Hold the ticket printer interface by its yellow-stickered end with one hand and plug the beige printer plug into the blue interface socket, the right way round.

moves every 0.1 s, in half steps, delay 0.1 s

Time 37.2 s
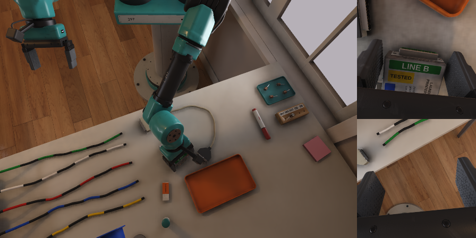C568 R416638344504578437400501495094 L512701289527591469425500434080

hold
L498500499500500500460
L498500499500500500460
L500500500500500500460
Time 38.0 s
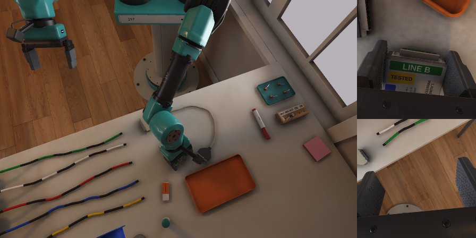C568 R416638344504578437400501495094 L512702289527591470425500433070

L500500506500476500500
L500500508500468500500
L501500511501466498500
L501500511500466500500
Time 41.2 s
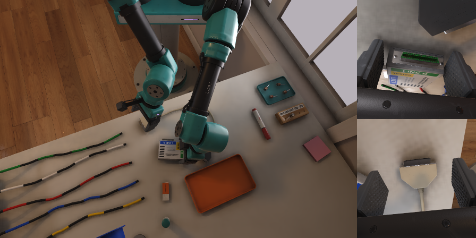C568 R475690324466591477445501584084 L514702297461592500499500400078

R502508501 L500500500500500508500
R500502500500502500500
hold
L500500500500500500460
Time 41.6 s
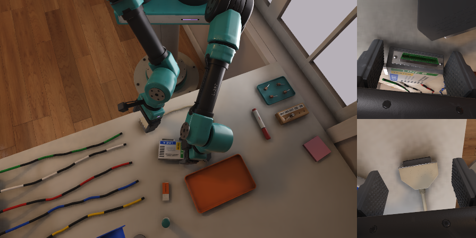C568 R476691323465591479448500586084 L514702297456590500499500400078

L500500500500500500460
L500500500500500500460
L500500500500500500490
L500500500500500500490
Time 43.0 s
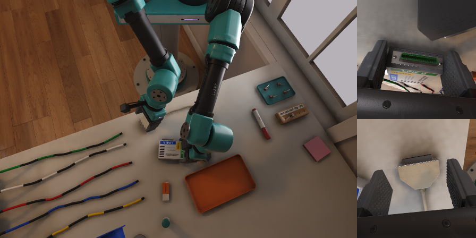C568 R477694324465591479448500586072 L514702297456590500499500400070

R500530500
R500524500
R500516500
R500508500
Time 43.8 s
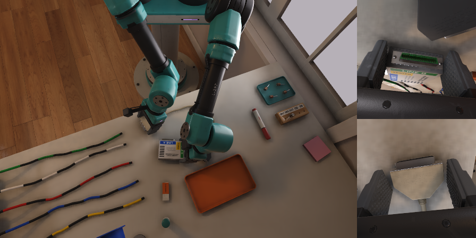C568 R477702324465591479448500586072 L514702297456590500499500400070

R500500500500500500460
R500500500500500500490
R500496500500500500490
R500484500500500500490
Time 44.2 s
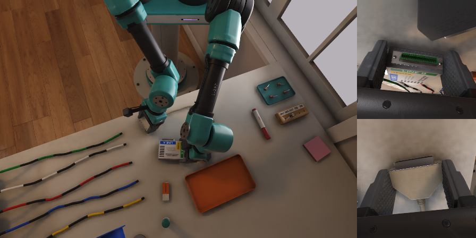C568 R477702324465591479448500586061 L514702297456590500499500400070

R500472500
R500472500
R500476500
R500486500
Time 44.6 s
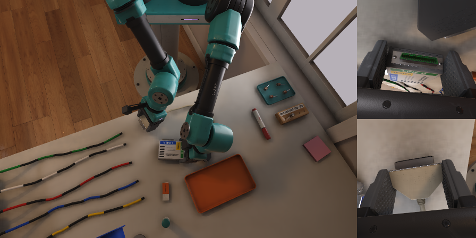C568 R477697324465591479448500586061 L514702297456590500499500400070

hold
hold
R509500498500492500500
R518500495501484498500
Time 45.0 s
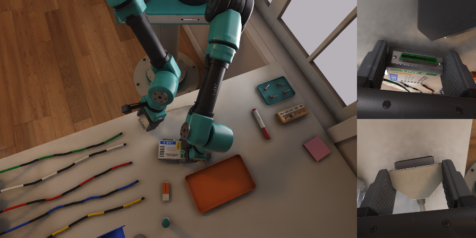C568 R477696324465591479448500585061 L514702297456590500499500400070

R528500491501476498500
R534502489501468498500
R539502489500464500500
R539504489501464498500
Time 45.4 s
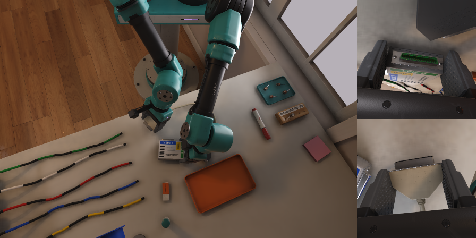C568 R483696322470592474434500575061 L514702297456590500499500400070

R539504489501464498500
R534506489501464498500
R533506489500464500500
R528506490500464500500
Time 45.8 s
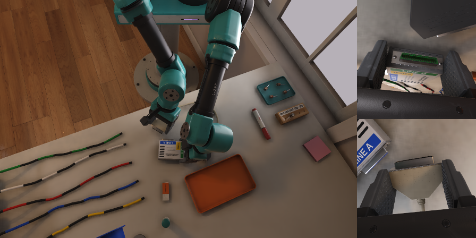C568 R491697320478592467417500555061 L514702297456590500499500400070

R524506490501462498500
R519506491501464498500
R515504490501464498500
R513504491500466500500
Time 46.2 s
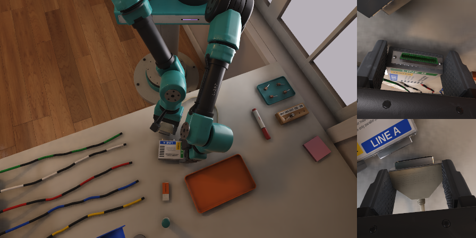C568 R497699318489592462404500527061 L514702297456590500499500400070

R508504494500472500500
R506502495500478500500
R502500492498484499500
R500502492498490499500
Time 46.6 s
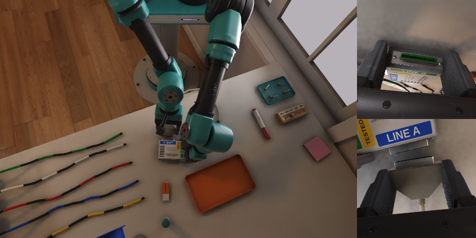C568 R499699316497592461400500508061 L514702297456590500499500400070

R499502496501494498500
hold
R500498500500500500500
hold
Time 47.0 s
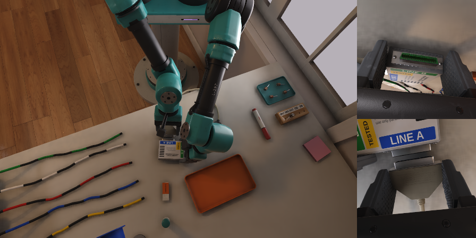C568 R499700315499592460400500504061 L514702297456590500499500400070

R500500500
R501504498
R502506494
R502504494
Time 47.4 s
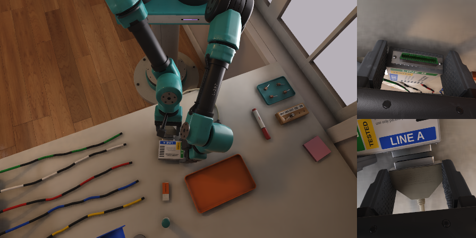C568 R499700315499592460400500504061 L514702297456590500499500400070

R501500496
R501500496
R499500496499500502500
R500500492 L499502504502504501500
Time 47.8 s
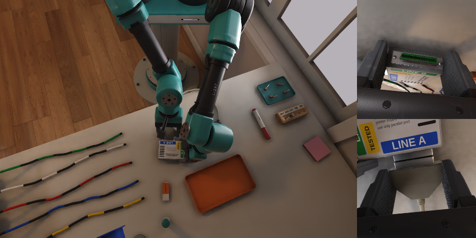C568 R499700314499592460400500504061 L514702297456590500499500400070

R499500489 L498502506502506501500
R500500485498500499500 L498502508504508499500
R499500483496500499500 L497502510504508499500
R499500481 L497502512504510501500
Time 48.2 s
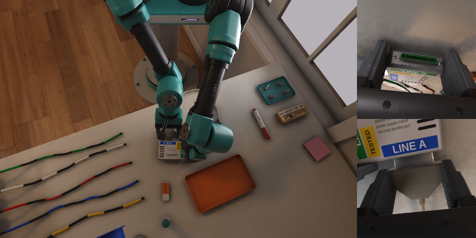C568 R499700313498592460400499504061 L514702297457590501498500400070

R500500479496498501500 L496502513506512502500
R501500482494498500500
hold
R502500492499500498500 L495502511502506501500
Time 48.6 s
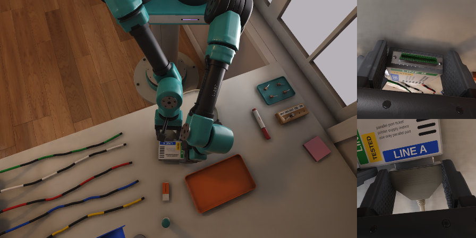C568 R498700311497591459400499504061 L514702297456590501498500400070

R503500497501500498500 L496502507502502501500
R503500503502500499500 L497502503500498500500
R502500507 L498502499498496501500
L499500498
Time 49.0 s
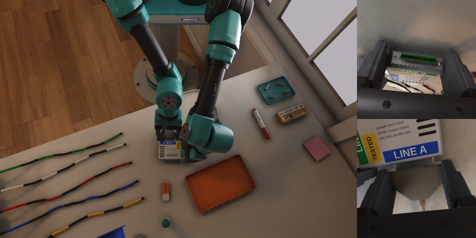C568 R498700312498592460400499503061 L514702298456590501498500400070

R503500505502500499500
hold
hold
R503500503
R502500501501500498510 L499502498500496500510
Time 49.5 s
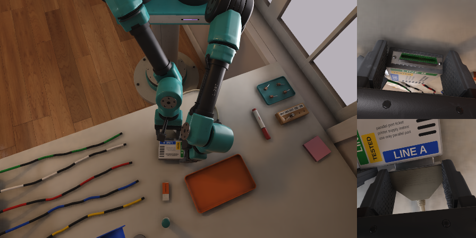C568 R498700312498592460400499504061 L514702298456590501498500400070

R502500501501500498505
hold
R502500501500500500500
R501498502 L502496501500500500500
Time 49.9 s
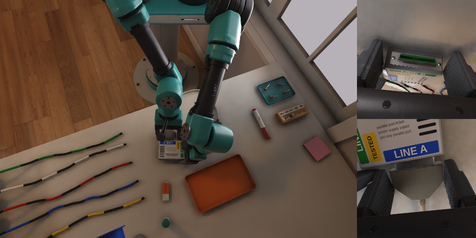C568 R499700312498592460400500504066 L514702297456590501499500400080

R500482508 L508480500
R499462516 L517462499
R502442530 L530442498
R503432538500500500528 L538432497500500500514
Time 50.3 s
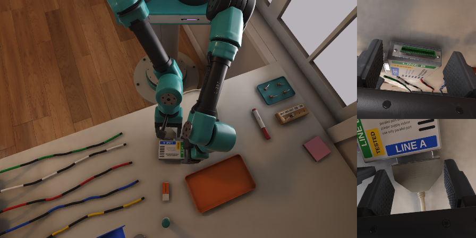C568 R499696314498592460400500504066 L516698297456590501499500400080

R503434540 L538434497
R500448535 L536448498
R500462527 L528462498
R501474519 L519474499
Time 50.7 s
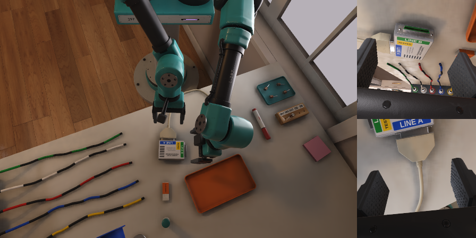C568 R499683322498592460400500504086 L524684297456590500499500400094

R500488508 L508488500
hold
R500500500
hold
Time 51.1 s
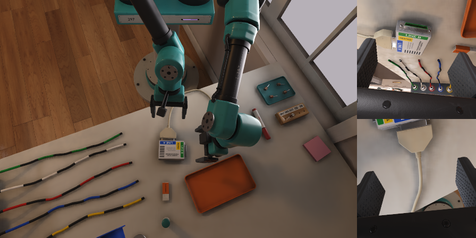C568 R499679324498592460400500504094 L527681297456590501499500400094

hold
hold
hold
hold
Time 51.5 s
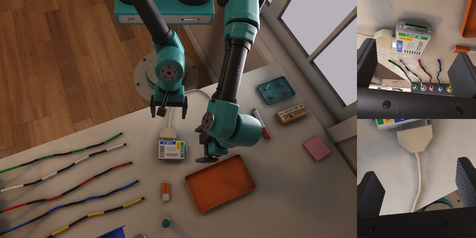C568 R499679324498592460400500504094 L527681297456590501499500400094

hold
hold
hold
hold
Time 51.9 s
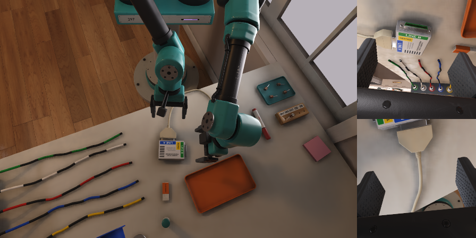C568 R499679324498592460400500504094 L527681297456590501499500400094

done
